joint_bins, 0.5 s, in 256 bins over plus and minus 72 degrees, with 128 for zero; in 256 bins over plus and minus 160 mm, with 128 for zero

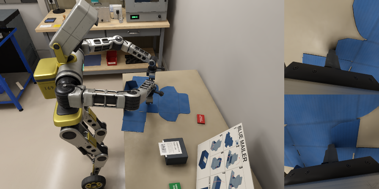R joints 83 13 -110 74 94 -56 68, 490 -2 24, 4 21 -98, -13 -97 -21, 0. L joints 84 24 -115 52 102 -65 11, 570 229 14, 1 1 -100, -27 -96 -1, 0. Torso joints 446. Base. Camera 276 -885 945, 14 72 -68, 98 -19 0

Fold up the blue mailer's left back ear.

128 128 128 128 128 128 128 0 138 131 127 139 133 123 134 12 128 128 128 128
